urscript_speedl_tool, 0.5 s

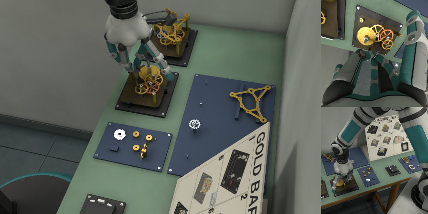R -105 617 632, 1 100 -5, -77 -2 -64, 4, tips 0 -9 146, 99 -32 140, 6 9 146, -6 8 147, -99 -32 140. Base. Camera 711, -5 78 62, 100 6 0

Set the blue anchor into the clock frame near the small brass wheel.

speedl(in_tool([0.001, 0.001, 0.005, 0.00, 0.00, 0.00]), a=5)
rq_move(255)
set_thumb([0.000, 0.000, 0.000])
set_index([0.000, 0.000, 0.000])
set_middle([0.000, 0.000, 0.000])
set_ring([0.000, 0.000, 0.000])
set_little([0.000, 0.000, 0.000])
set_base([0.000, 0.000, 0.000])
